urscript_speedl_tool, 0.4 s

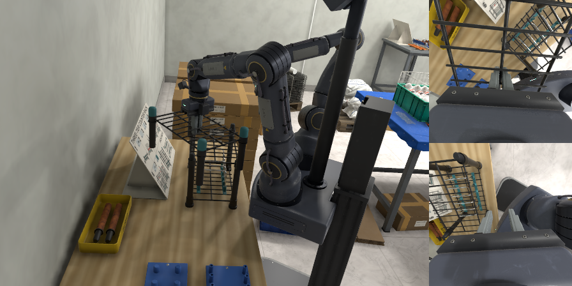R 256 544 1381, 0 100 -1, 100 0 4, 36. L -22 550 1163, 0 100 0, 78 0 63, 6. Base. Camera 910, 4 45 89, 100 -8 0

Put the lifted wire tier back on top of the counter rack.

speedl(in_tool([0.003, 0.031, -0.017, 0.00, 0.00, 0.00]), a=5) # right
rq_move(172) # right
speedl(in_tool([0.117, 0.189, -0.086, 0.00, 0.00, 0.71]), a=5) # left
rq_move(254) # left
set_base([0.000, 0.000, 0.000])
